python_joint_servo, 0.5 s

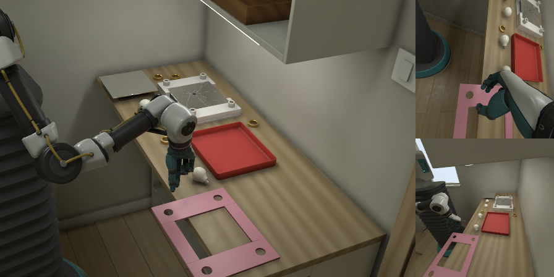R joints 8 33 99 43 -96 -46, 385 -391 94, -24 -32 -92, 56 72 -40, 35, tips 15 23 124, 24 74 125, 6 73 125, -10 40 66, -21 39 59. Torso joints 431. Base. Camera -270 -1369 1033, 51 66 -55, 81 -58 6
arm.servo_j([0.133, 0.568, 1.732, 0.748, -1.667, -0.798])
arm.gripper.move(0.035)
arm.move_thumb(0.015, 0.023, 0.124)
arm.move_index(0.024, 0.074, 0.125)
arm.move_middle(0.006, 0.073, 0.125)
arm.move_ring(-0.010, 0.040, 0.066)
arm.move_little(-0.021, 0.039, 0.059)
torso.move(0.431)
base.move(0.000, 0.000, 0.000)

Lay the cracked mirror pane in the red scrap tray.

arm.servo_j([0.213, 0.448, 1.721, 0.636, -1.817, -1.021])
arm.gripper.move(0.036)
arm.move_thumb(0.015, 0.021, 0.125)
arm.move_index(0.024, 0.073, 0.125)
arm.move_middle(0.006, 0.072, 0.126)
arm.move_ring(-0.010, 0.040, 0.067)
arm.move_little(-0.021, 0.039, 0.058)
